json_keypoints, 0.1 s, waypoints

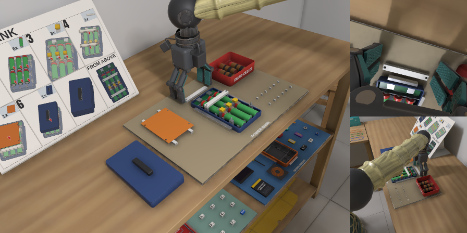R 800 239 23, 0 0 -100, 35 -94 0, 98. Camera 103 533 556, 73 -24 -64, -39 -92 -9
{"arm": {"points": [800.0, 239.8, 143.2, 779.2, 294.8, 23.0, 820.8, 183.9, 23.4]}}

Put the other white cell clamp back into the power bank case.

{"arm": {"points": [799.5, 239.9, 140.0, 778.4, 294.6, 19.7, 820.2, 183.9, 20.3]}}
